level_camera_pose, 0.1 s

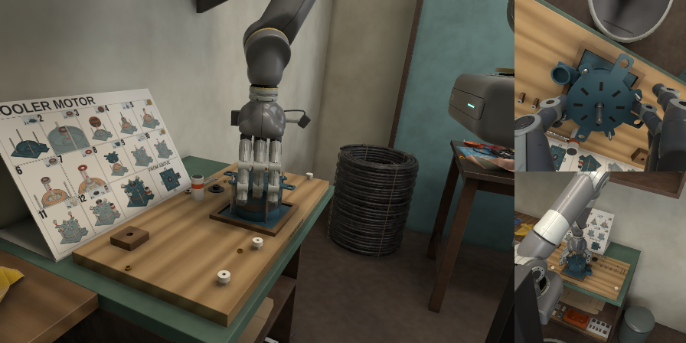R 18 269 701, 0 100 0, -2 0 -100, 99, tips 0 -64 176, 30 94 176, 0 59 178, -30 98 175. Camera 379, 2 34 94, 100 -6 0
R505567425500600500498500400099t500500500i500500500m500500500r500500500

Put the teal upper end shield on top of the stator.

R505567425500600500498500400098t500499500m500501500
